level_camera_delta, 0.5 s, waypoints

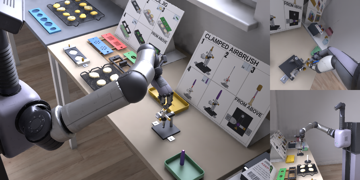R 103 833 1007, 0 100 0, 59 0 -81, 2, tips 12 31 104, 20 45 105, 5 47 105, -8 36 47. Base. Camera 972, -1 61 80, 100 1 0

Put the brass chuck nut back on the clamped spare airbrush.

R501499500500566500505t500497501i500504500m500504500r500500500 B500500500
